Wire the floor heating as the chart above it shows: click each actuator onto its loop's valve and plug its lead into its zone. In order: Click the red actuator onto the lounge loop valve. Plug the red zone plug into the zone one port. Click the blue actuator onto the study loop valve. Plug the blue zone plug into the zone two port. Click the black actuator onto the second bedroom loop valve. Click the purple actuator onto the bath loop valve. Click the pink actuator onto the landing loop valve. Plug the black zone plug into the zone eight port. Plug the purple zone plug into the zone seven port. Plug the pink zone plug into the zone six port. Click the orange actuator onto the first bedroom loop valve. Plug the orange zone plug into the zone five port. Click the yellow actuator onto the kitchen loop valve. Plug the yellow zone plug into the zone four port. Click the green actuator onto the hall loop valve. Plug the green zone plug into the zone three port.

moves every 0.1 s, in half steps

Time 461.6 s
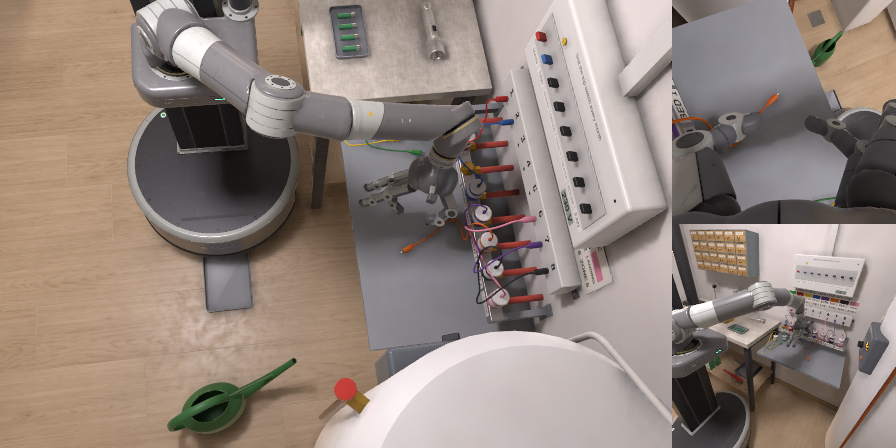C571 R573868375479588458406494535053t500461662i530624657m500537664r470625657e492779398

R498572497515532496500
R498568497513532494500
R498554494509526495500
R499538496508516497500e504532492
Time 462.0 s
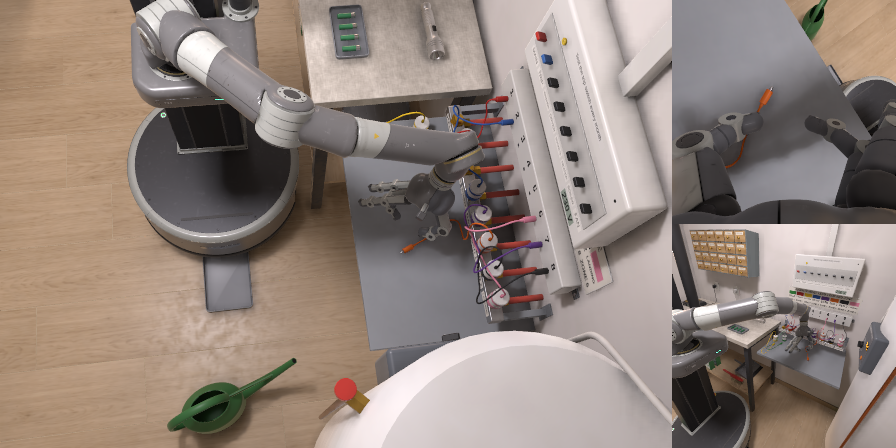C571 R573882374473592471416493554053t500461662i530624657m500537664r470625657e497788398

R500518500505508496500e497520490
Re496504495
hold
R498500501
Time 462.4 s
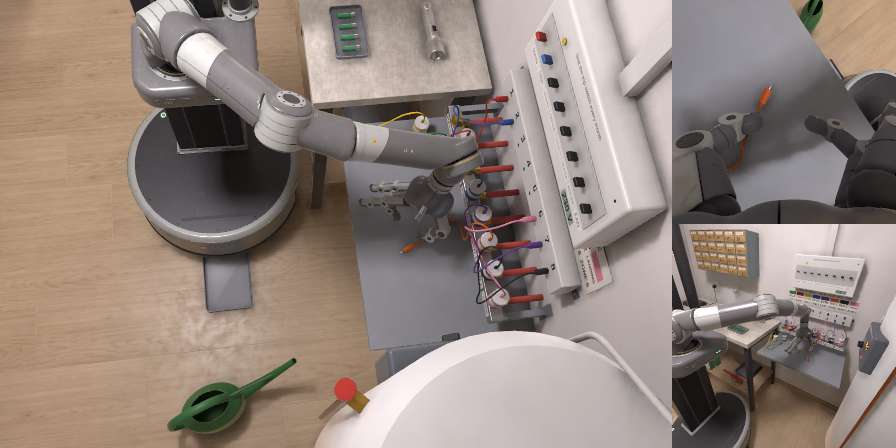C571 R573883374474593473417493556053t500461662i530624657m500537664r470625657e496791397

hold
hold
Rt500503497m500496496
Rt500511496m500488496
Rt500505499i500498502m500492498r500498501
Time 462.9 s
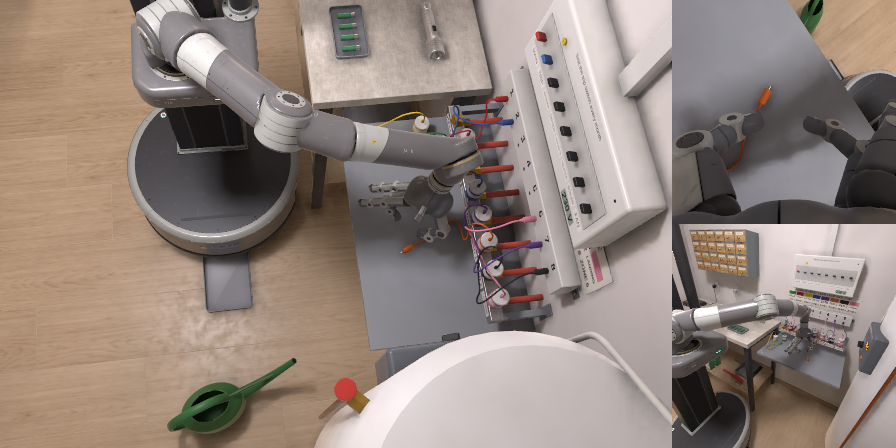C571 R573884374474593472417493555045t500464660i530624657m500533661r470625657e496791397

Rt500499499i500501500m500500499r500500499
Rt500504499m500497500r500501499
Rt500502500i500499501m500487495r500499501
Rt500499500i500499500m500497500r500501500
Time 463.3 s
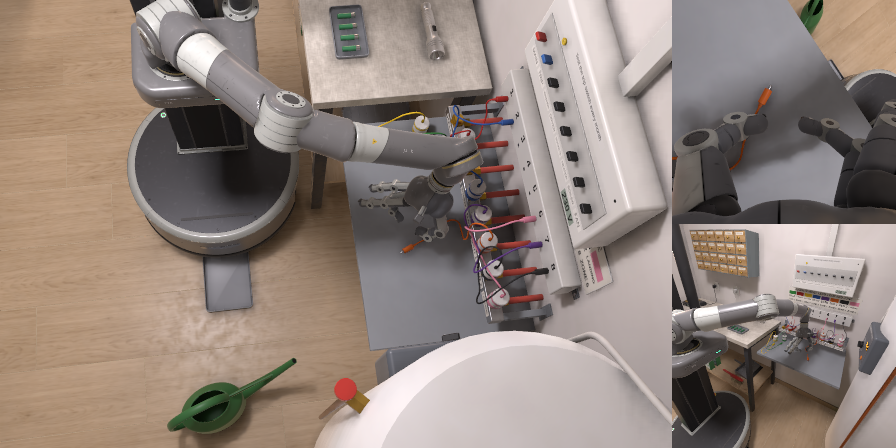C571 R573884374474593472417493555034t500469658i530624658m500525659r470624657e496791397

Rt500501499i500500499m500499500
R502502499t500504500i500502498m500504502
R504510489i500503497
R507518477500502500500t500503500i500503497
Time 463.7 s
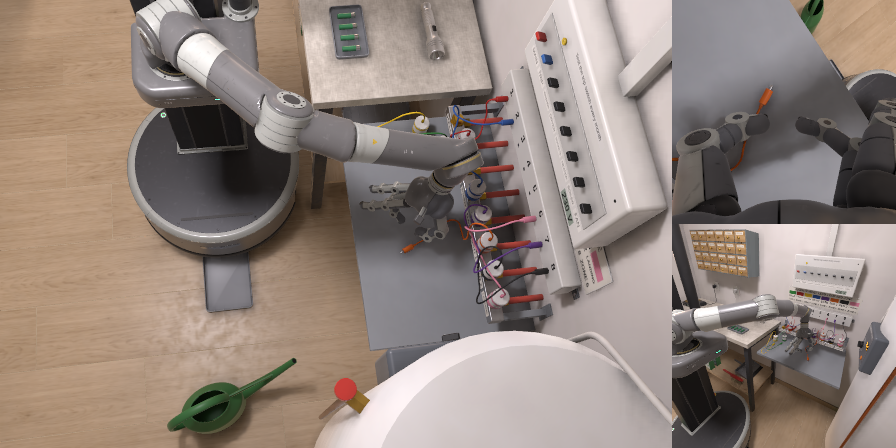C571 R573884374474593472417493555032t500470658i530621661m500525660r470625657e497792397

R509524470500504500500i500505496
R511528469500504500500i500503497
R508530471
R503530478500502500500i500505496
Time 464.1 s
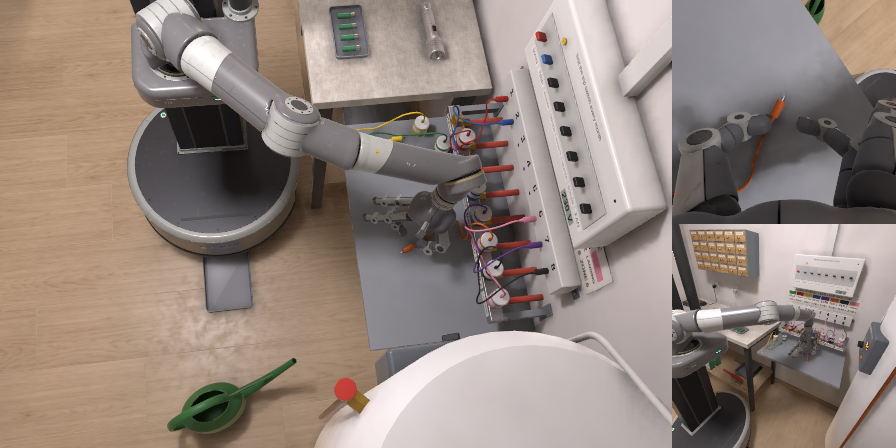C571 R575891366473593474419492558030t500472658i530620661m500525660r470625657e500799398

R498528484i500505496
R494528489
R495524494i500503497
R496522498
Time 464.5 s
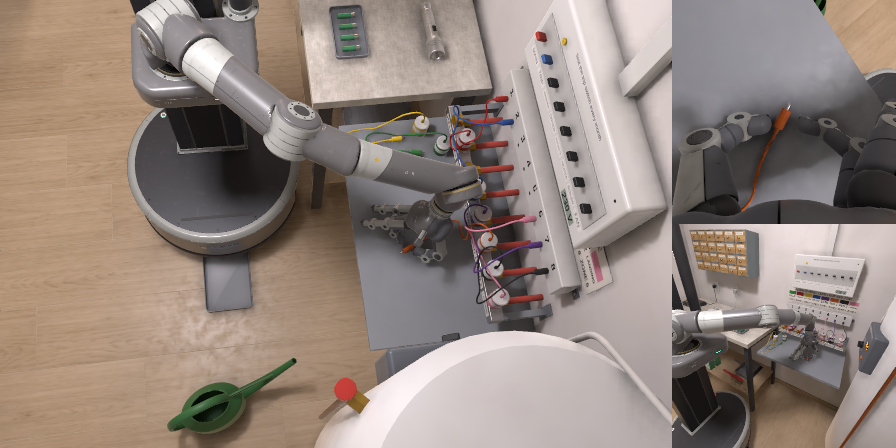C571 R574897364473593474419492558030t500472658i530624658m500525660r470625657e500803398

hold
R498506501
hold
hold
Rt500504501m500495500
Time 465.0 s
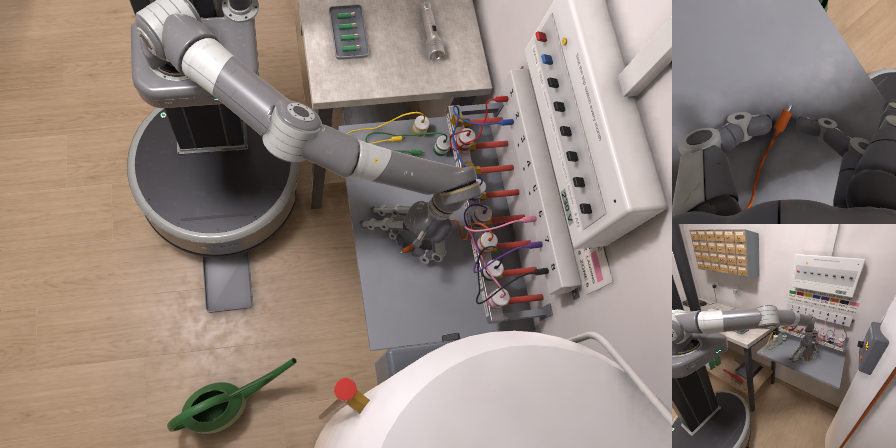C571 R574898364473593473419493558029t500473657i530625657m500525660r470625657e500804397

hold
Rm500495500
Rt500503501m500495500
Rm500495500
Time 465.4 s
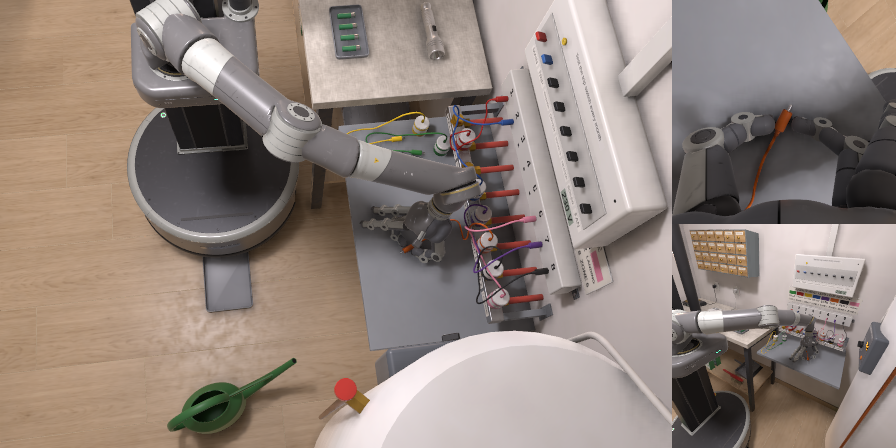C571 R574898364473593473419493558019t500477657i530625657m500519660r470625657e500804397

Rt500503501m500495500
Rt500503500m500495500
Rt500504500m500495500
Rm500495500
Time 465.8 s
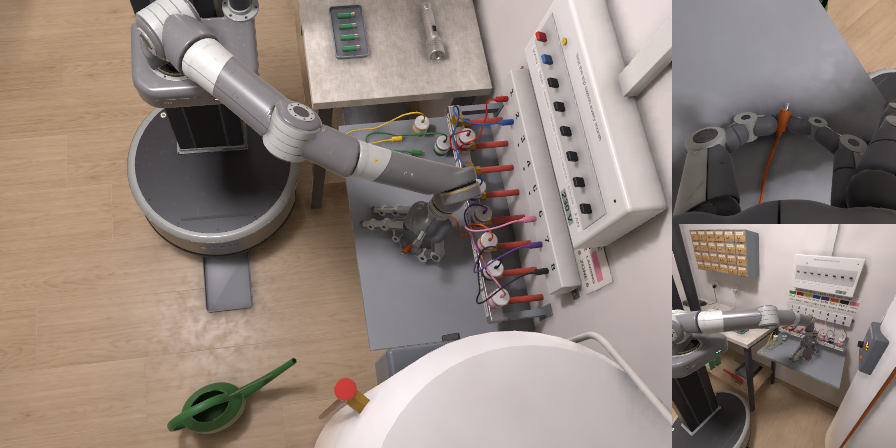C571 R574898364473593473419493558011t500480657i530625657m500514660r470625657e500804397

Rt500501499i500499501m500495497r500499501
Rt500508496i500494505m500484490r500496503
Rt500515491i500493506m500474481r500493506
R498504501t500517490i500492506m500473480r500493506
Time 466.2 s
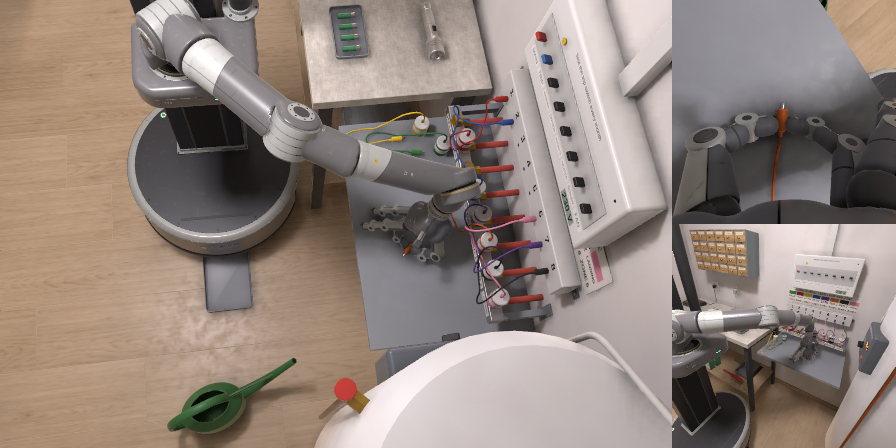C571 R574898364473593474419493558007t500481656i530619661m500511659r470622660e500804397

Rt500519490i500492506m500471479r500492506
Ri500492506
Ri500492505r500492506
Ri500492505r500492506
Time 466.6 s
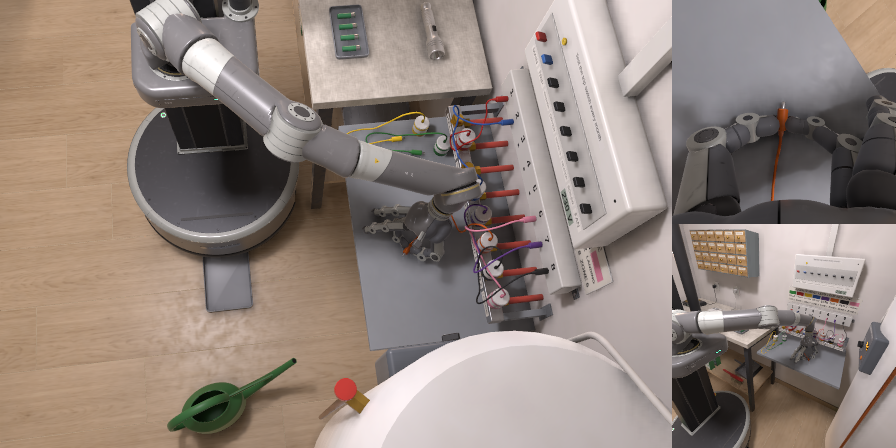C571 R574898364472593474419492558007t500482657i530609668m500512660r470619662e500804398

Ri500492505
Ri500492505r500492506
Ri500492505m500470477
R497498500i500493504
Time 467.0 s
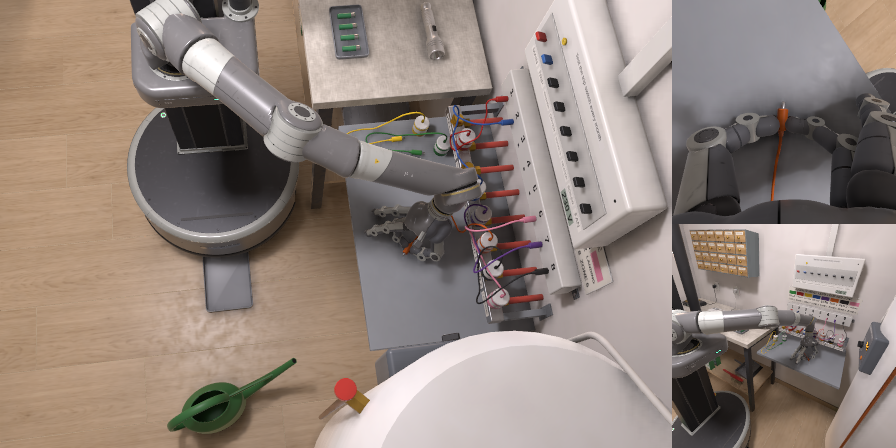C571 R574898364472593475419492558006t500482657i530600674m500512660r470618663e501804398

R494484499496498498500
R482478494493494498500i500498501r500492506
R462484487492488499500t500517490i500498500m500472479r500492505e452462464
R448492480490482497500t500513492i500497501m500476483r500492505
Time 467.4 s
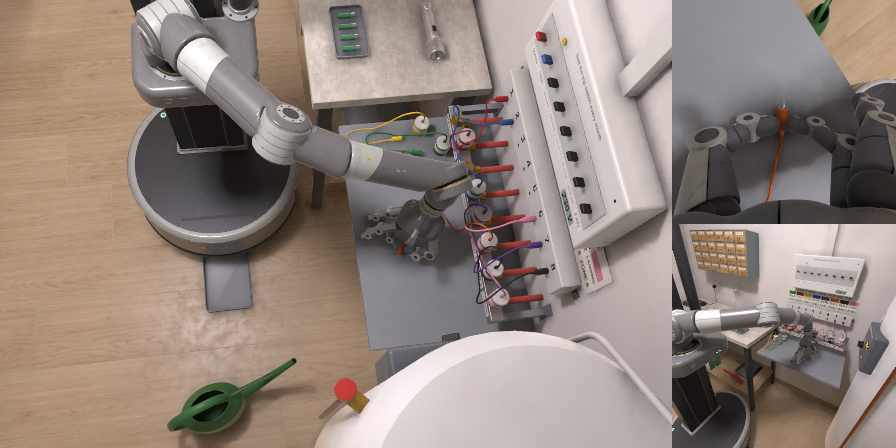C571 R570895363474592470416494554006t500482657i530596676m500512660r470609669e495798393

R444494478490482497500t500510495i500494502m500481488r500492505
R444496481490482497500t500508496i500494502m500483489r500492505
R445500479489484493500t500510495i500497501m500480487r500492505
R445504479486486486500t500512493i500501500m500478484r500494503
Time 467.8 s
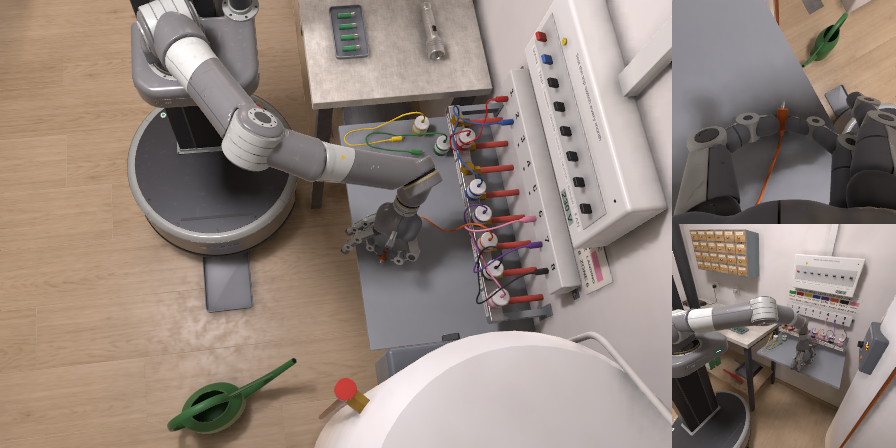C571 R556894357484589458409503541006t500482657i530591678m500512660r470601674e481789386

R447504481484486480500t500514492i500503499m500475482r500498501e421464468
R449502484484488477500t500512494i500501500m500479486r500498501e417470469
R451506483486488473500t500508496i500498501m500484490r500496502
R458506485487490474500i500499500m500485490r500498501
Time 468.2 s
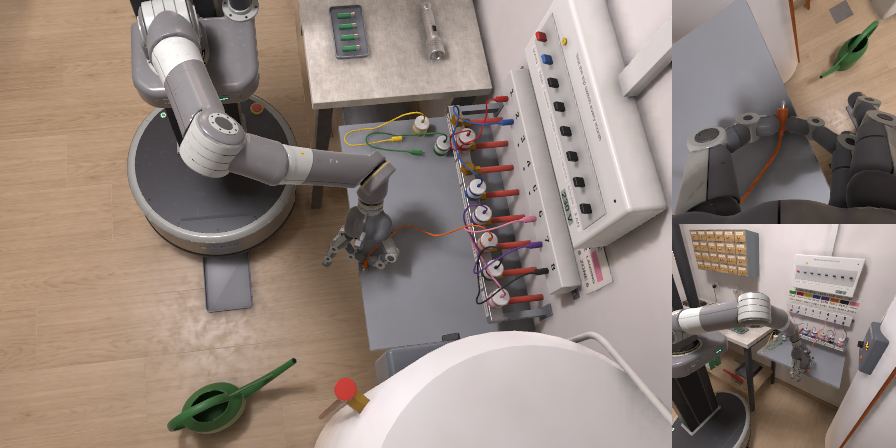C571 R545895353505585447408524531006t500482657i530592678m500512660r470598676e463781379

R466508489490492477500i500501499m500483489
R481512492493496485500m500485490
R495520494i500502499m500483489
R502518496499500498500m500485490
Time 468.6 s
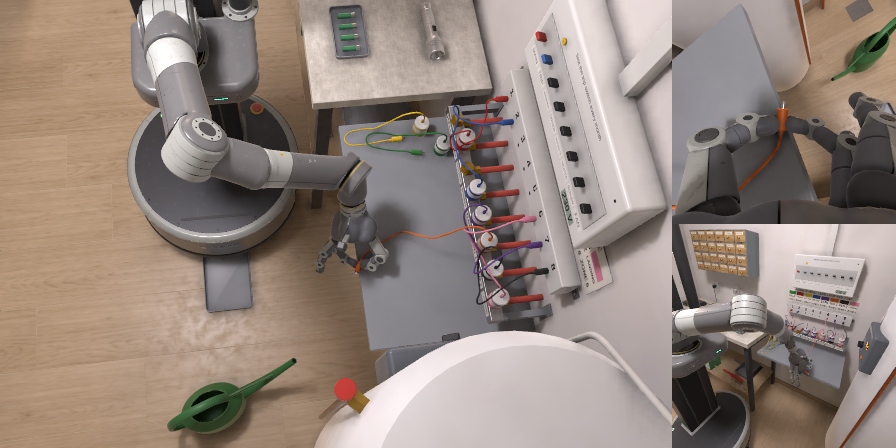C571 R543898351514582444410534527006t500482657i530593677m500512660r470598676e456781377

Ri500501500
R500504500t500510495m500482488
Rt500512494i500501500m500479486
Rt500514492m500476483
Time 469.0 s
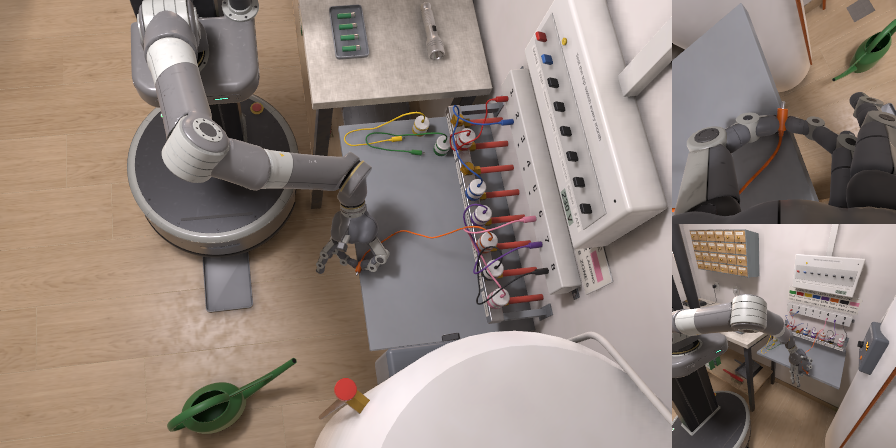C571 R543898351514581444410535527006t500482657i530595676m500511660r470598676e456782377

Rt500515491m500474481
Rt500517490m500471478
R500506500495502504500t500509495m500484490
R500510497485506507500t500499500m500499500
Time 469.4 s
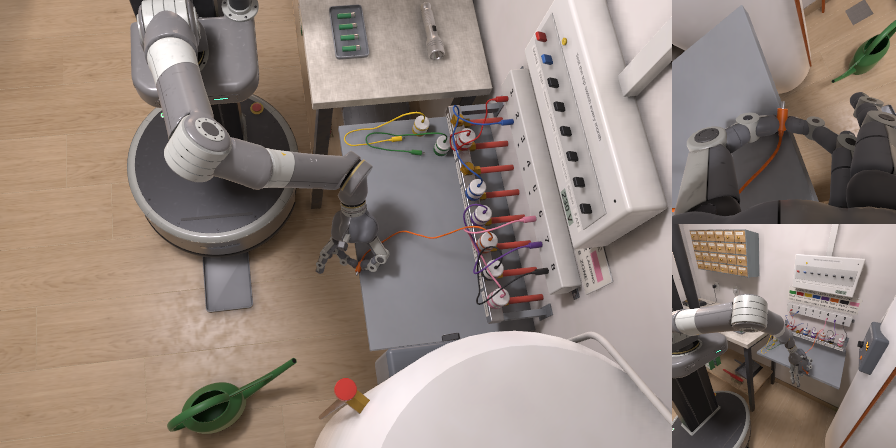C571 R543898351513580441410534527007t500482657i530595676m500511660r470598676e457782377

R500512497478508507500t500498500m500501500e554516513
R500512497472510509500m500502500e566520519
R499510496469512509500e577520526
R500506497469512509500e576522529
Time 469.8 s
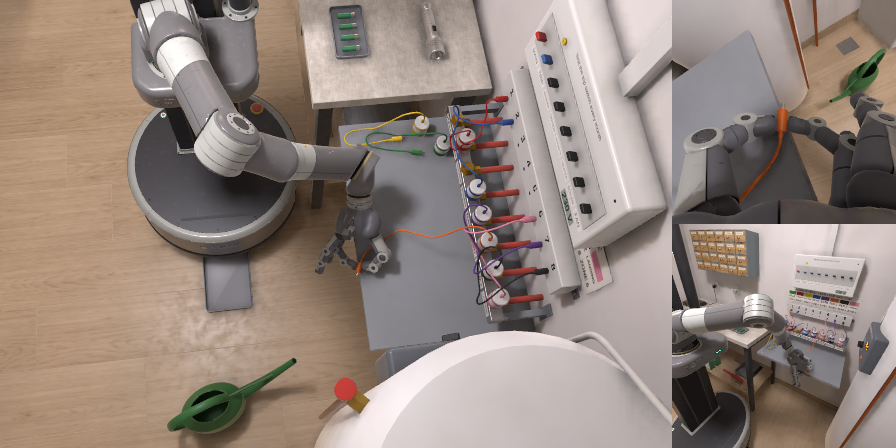C571 R543899350504566425410535526011t500479656i530595676m500514660r470598676e470785381

R499506498478510507500
R499506498489506506500
Rt500500501
hold
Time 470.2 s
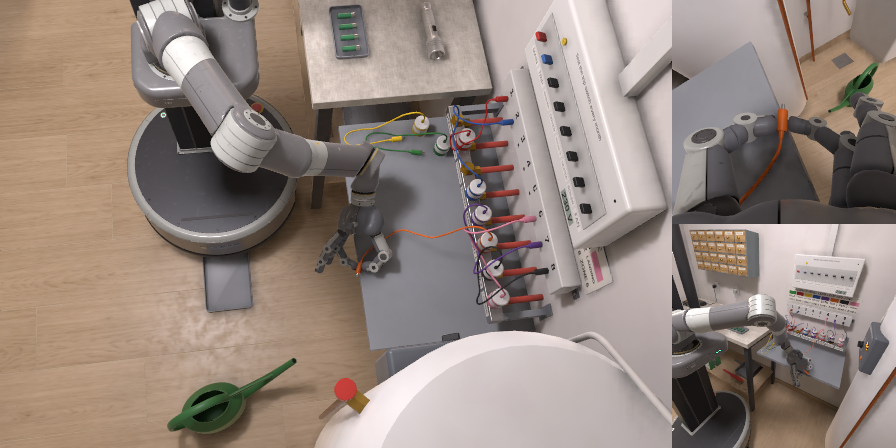C571 R543899350499560420410535527011t500479656i530595676m500514660r470598676e477787384

hold
Rt500502501i500529482m500497498r500526482
Rt500504500i500523486m500493497r500520487
Rt500506499i500509495m500490495r500507496
Ri500493505r500492505
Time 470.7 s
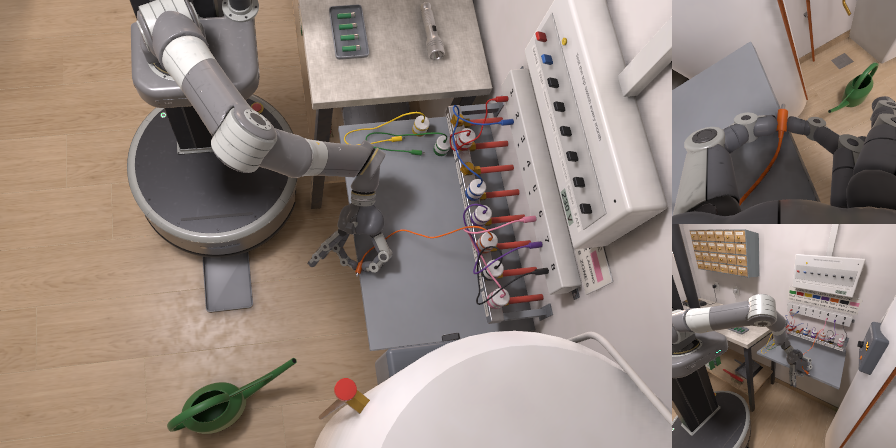C571 R543899350499560420410535527009t500480656i530616664m500512660r470616664e477787384

R497506500r500492505
Ri500492505r500492505
R494496499i500494504r500492505
R490480503501498502500t500506498i500494503m500492496r500492505
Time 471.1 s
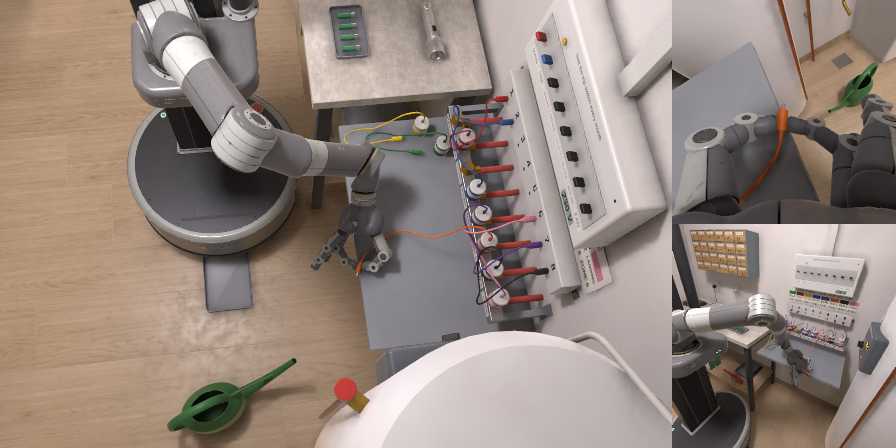C571 R542899350499561420410534527009t500480657i530605671m500512660r470605672e477786384

R498460507501486507500t500505498m500493496r500494503
R510444513504470518500t500503499i500497501m500496498
R524438517504458525500i500497501e459452499
R529438518502450529500i500496502m500495497r500498500
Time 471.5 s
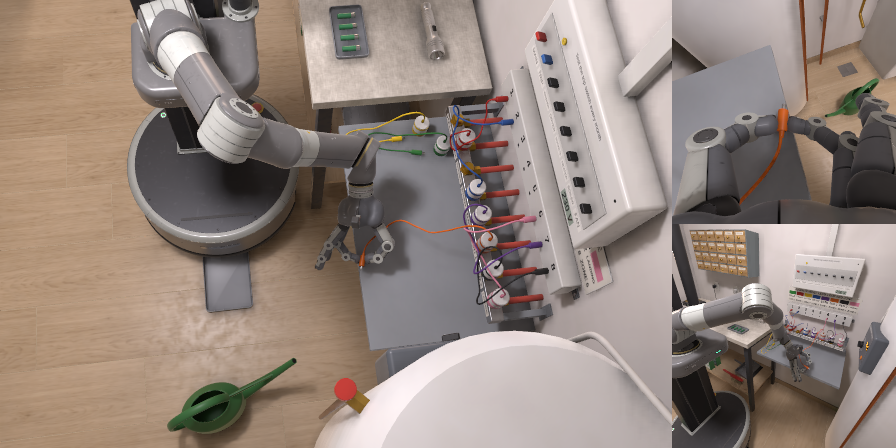C571 R544889352506562422404526513009t500481657i530601674m500513660r470599675e471776385

R532440518501448530500t500504499i500496502m500493497r500497501
R535438521498448530500t500504498i500496502m500492496
R537438521494446528500t500505498e462458507
R539440520491446527500m500491495r500499501e465464507
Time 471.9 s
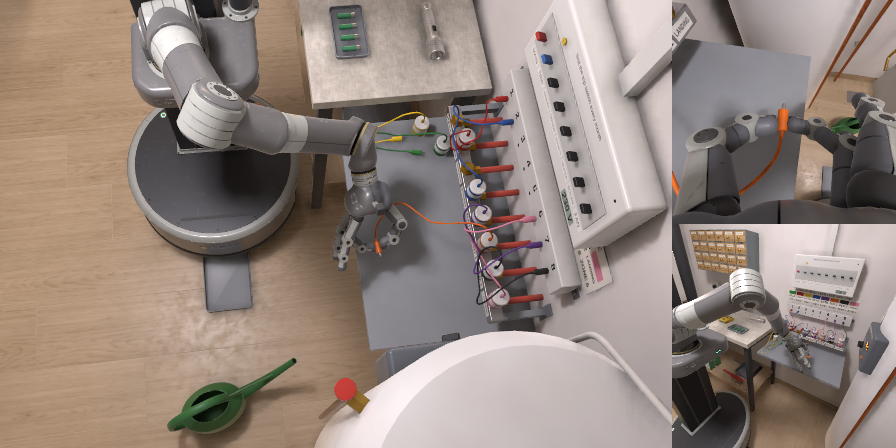C571 R553874357524565428405500468009t500481657i530596676m500513660r470596676e463766387

R543440519490446526500e471464512
R549438523487446523500t500506497i500499500m500490495e474466513
R549440523483446521500r500499500e477470513
R547444521484448518500e479474512
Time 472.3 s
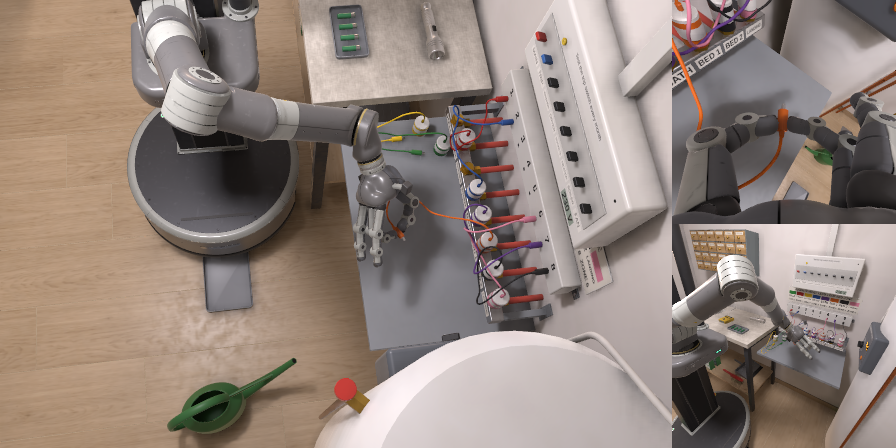C571 R564861362540564435428478434009t500481657i530594676m500513660r470595676e458758390

R551446523484452515500e482478509
R552448520481454512500e483484508
R550450519482456509500e485486507
R550454519483458508500e488490504
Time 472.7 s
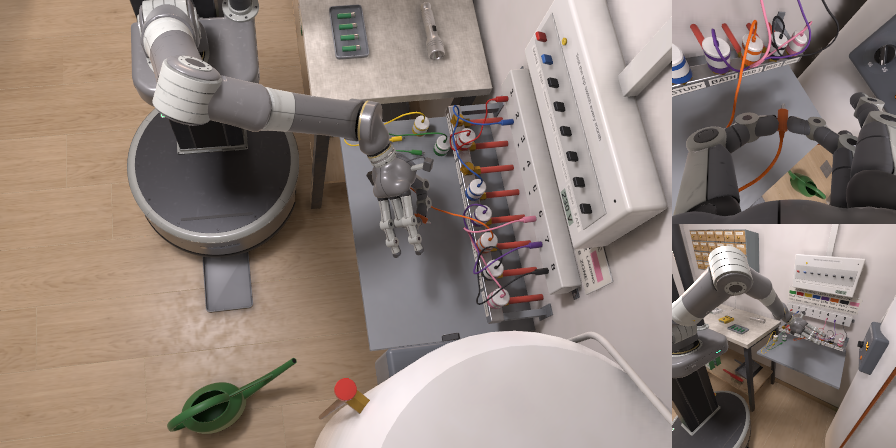C571 R575849367556561443458462418009t500481657i530594676m500513660r470594676e454754392

R553458519484460505500
R554464516485464504500
R555468515487468503500
R557472514488470501500
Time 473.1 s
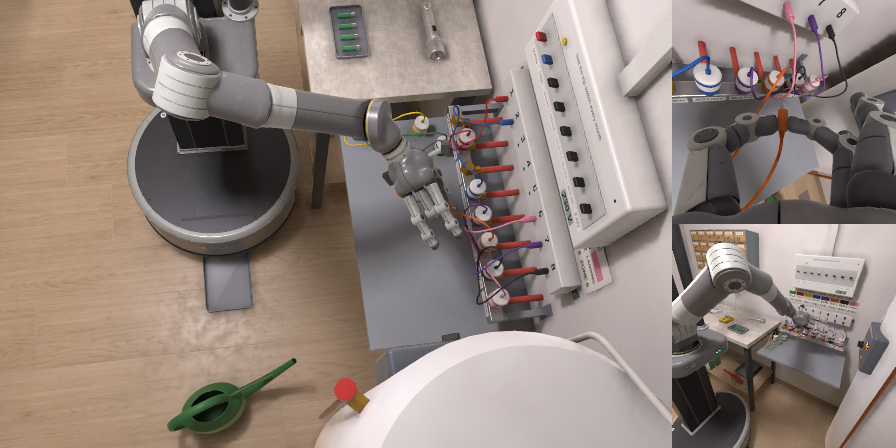C571 R586841371566558453481452415009t500481657i530595676m500513660r470595676e455753393

R558478513488474501500e518514494
R557484511490478500500
R557488511492480499500
R555490508493482498500
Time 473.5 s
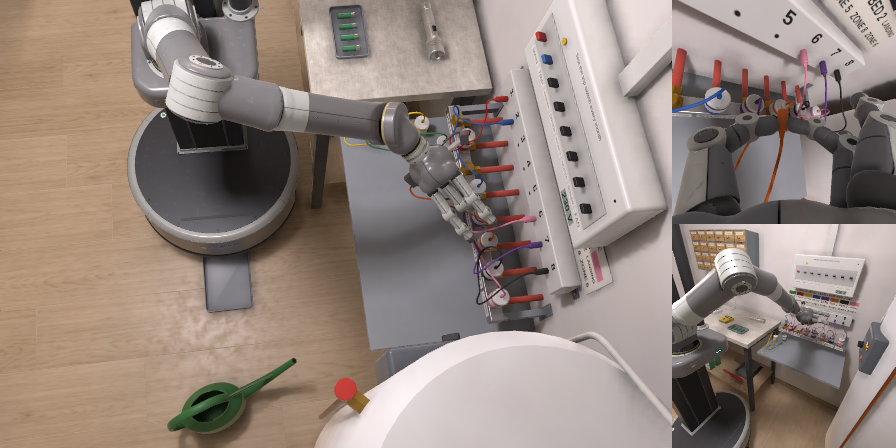C571 R601836374575555462500444417009t500481657i530595676m500513660r470595676e461756393

R555492508493486498500
R553498506494488499500
R553500506496490498500e536524500
R552500505496492498500t500505498m500491496e536526500
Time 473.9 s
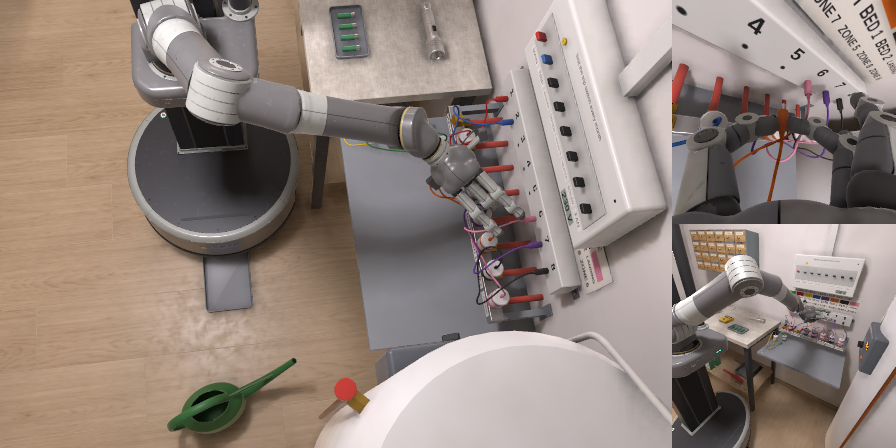C571 R614835376579553468507440420008t500481657i530595676m500513660r470595676e469760394

R548502503497494500500t500506498e535524503
R544504504497496500500
R531504504t500505498m500492496
Rt500504498
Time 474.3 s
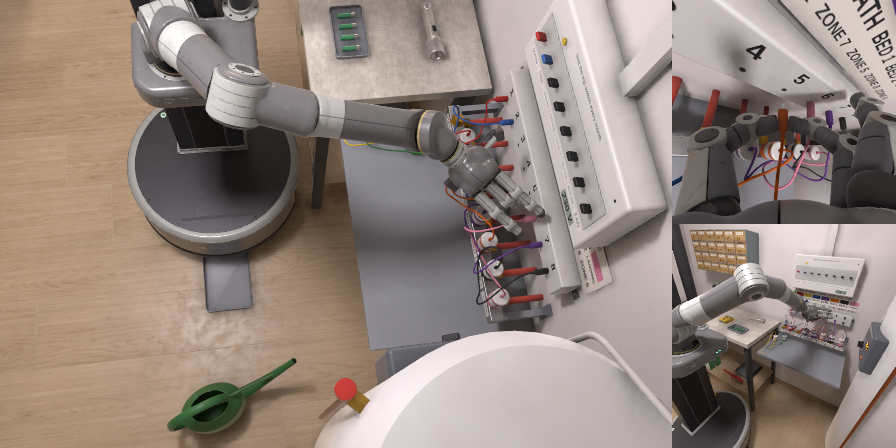C571 R623836377579552469510439422008t500482657i530595676m500513661r470595676e476764395

R500496500t500502499m500495498
Ri500504499r500504499
Ri500505498r500505498
R500500500500498500500i500505497r500505497
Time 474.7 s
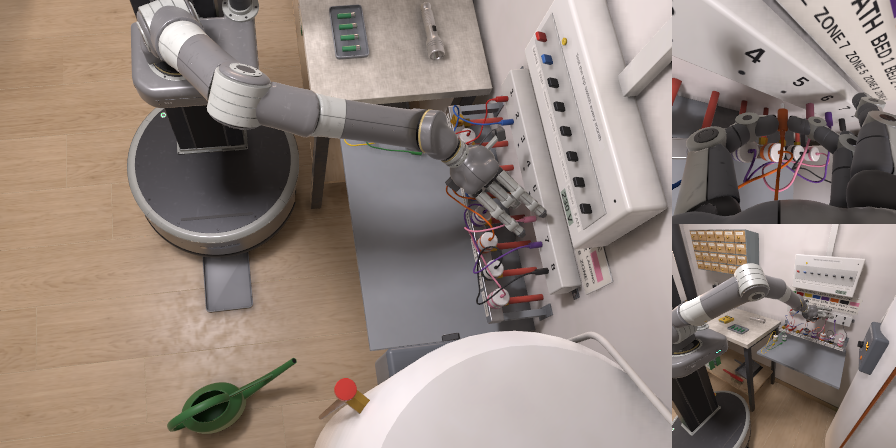C571 R623836377580552469510438422009t500481657i530598675m500514661r470598675e476764395

hold
hold
R506500501500500497500t500505498i500504498m500491495r500504498
R512500503t500508496i500502499m500486492r500502499
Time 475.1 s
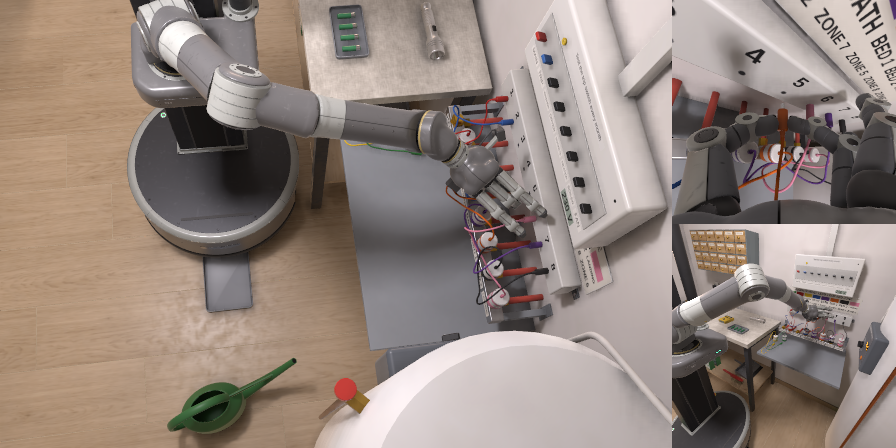C571 R624836377580551470510438422009t500481657i530601673m500513661r470601673e476765395

R514500502500500497500t500509495i500498501m500484491r500498501
R512500503500500497500t500510495i500495503r500495503
R508500501500500497500i500495503m500484491r500494503
Ri500496502
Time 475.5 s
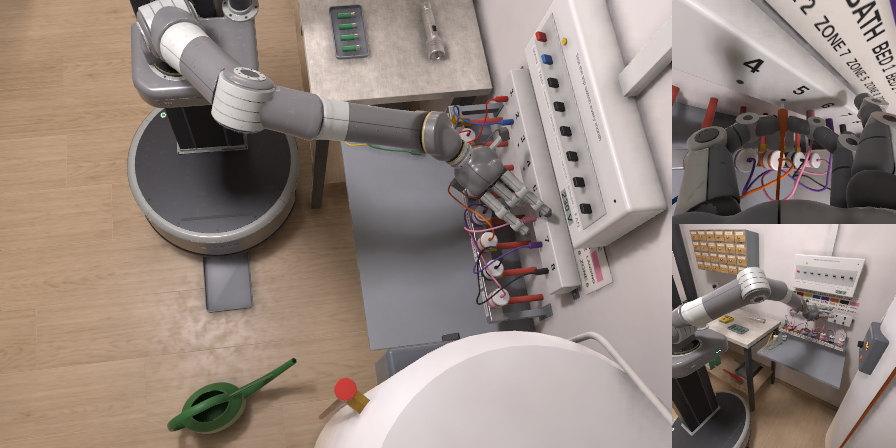C571 R627836377581550470509438422008t500482657i530598675m500513661r470598675e478767394

Ri500497502
R498498501
Ri500498501r500498501
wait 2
R503500500499498498500
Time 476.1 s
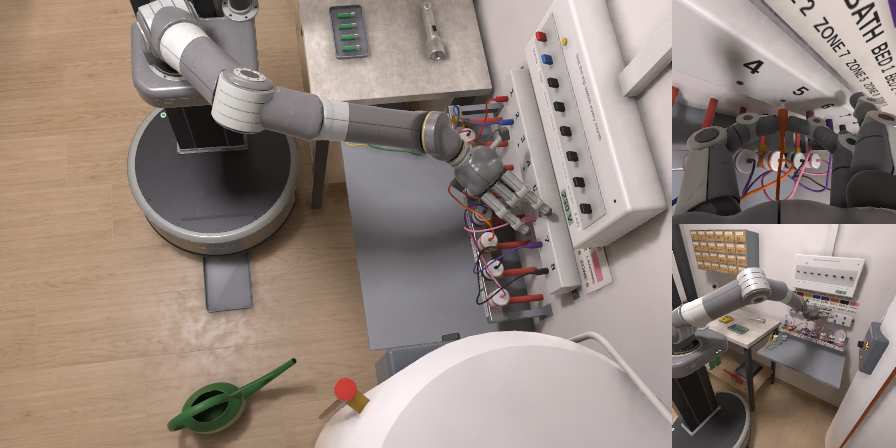C571 R627836377581550470509438422008t500482657i530594677m500513661r470595676e478767394

R508498501500498497500
R511498501
R510500503
R507500502
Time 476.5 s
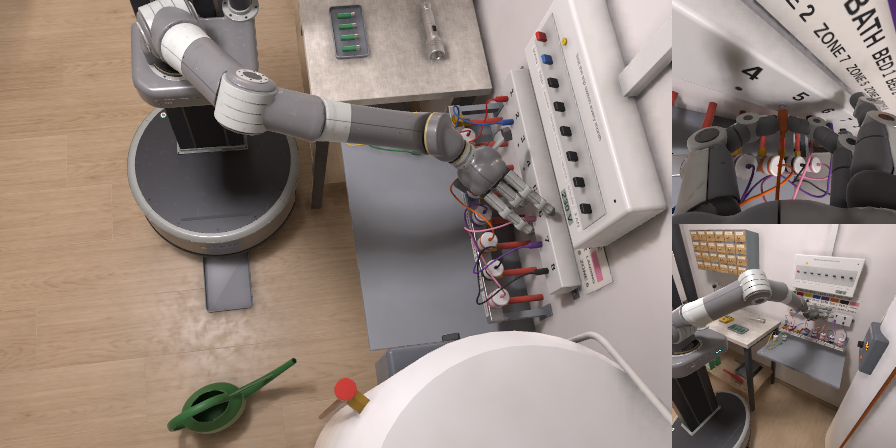C571 R629836377582549471509438422007t500482657i530594677m500513661r470595676e479768394

Rt500511495m500481489
Rt500513493m500478486
Rt500515492m500475484
Rt500516490m500473481
Rt500518489m500470479
Rt500519489m500469478
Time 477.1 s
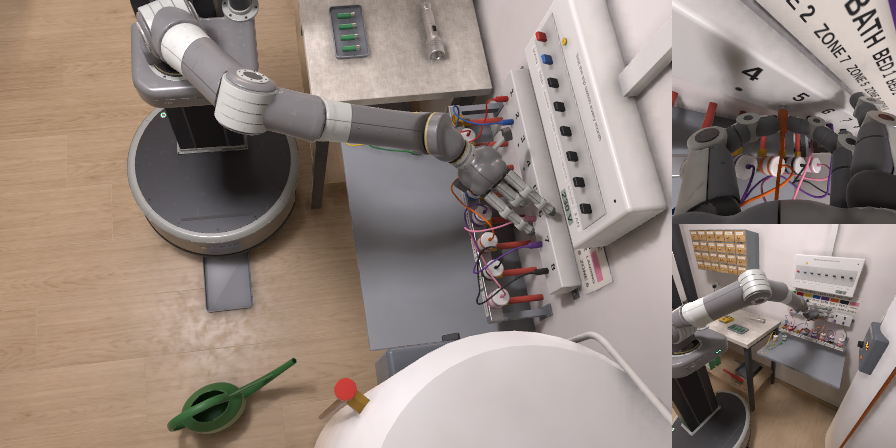C571 R629836377582549471509438422007t500482657i530594677m500513661r470595676e479768394

R510498503
R515498503
R519500505
R522500505
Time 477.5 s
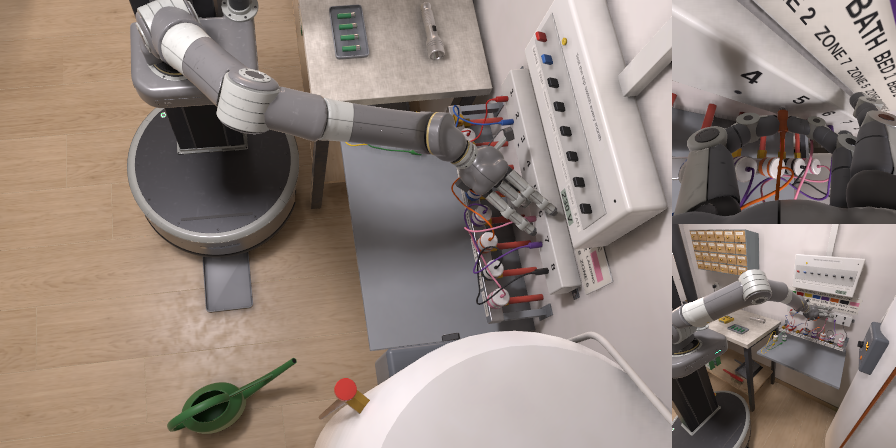C571 R630836378582549471509438422007t500482657i530594677m500513660r470595676e481768395

hold
hold
hold
hold
R507498502
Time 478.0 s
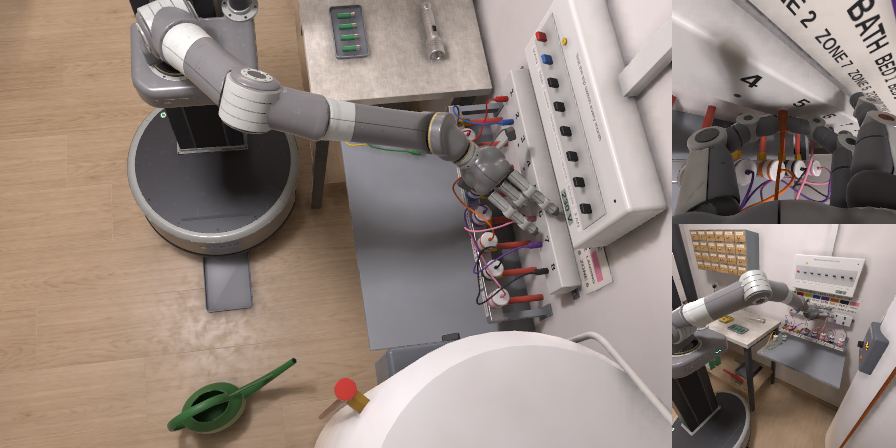C571 R631836378582549471509438422007t500482657i530594677m500513660r470595676e481769395

R503498500
R498500501
R494500499
Rm500469477
hold
